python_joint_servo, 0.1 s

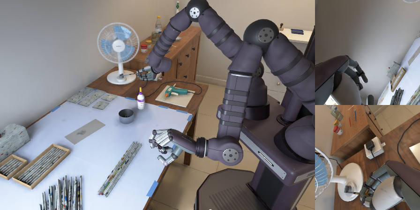R joints 17 32 -36 106 55 -25 81, 425 -736 126, 73 -60 -32, -65 -48 -59, 0, tips 14 36 139, 21 46 141, 4 45 140, -13 43 136, -27 44 120. L joints -60 62 -44 135 -4 -86 -3, 599 1 181, 79 -21 -57, -35 61 -71, 16, tips 15 -19 122, 16 -64 122, 7 -35 79, -9 -32 70, -22 -32 62. Torso joints 495. Camera 789 505 739, -31 -77 -56, -93 36 1
right.servo_j([0.295, 0.561, -0.636, 1.847, 0.964, -0.435, 1.419])
right.gripper.move(0.000)
right.move_thumb(0.014, 0.036, 0.139)
right.move_index(0.021, 0.046, 0.141)
right.move_middle(0.004, 0.045, 0.140)
right.move_ring(-0.013, 0.043, 0.136)
right.move_little(-0.027, 0.044, 0.120)
left.servo_j([-1.040, 1.083, -0.775, 2.364, -0.068, -1.508, -0.051])
left.gripper.move(0.016)
left.move_thumb(0.015, -0.019, 0.122)
left.move_index(0.016, -0.064, 0.122)
left.move_middle(0.007, -0.035, 0.079)
left.move_ring(-0.009, -0.032, 0.070)
left.move_little(-0.022, -0.032, 0.062)
torso.move(0.495)

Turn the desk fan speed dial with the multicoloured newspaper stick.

right.servo_j([0.198, 0.623, -0.715, 1.738, 1.453, -0.444, 1.153])
right.move_thumb(0.015, 0.040, 0.138)
right.move_index(0.021, 0.044, 0.140)
right.move_middle(0.004, 0.044, 0.140)
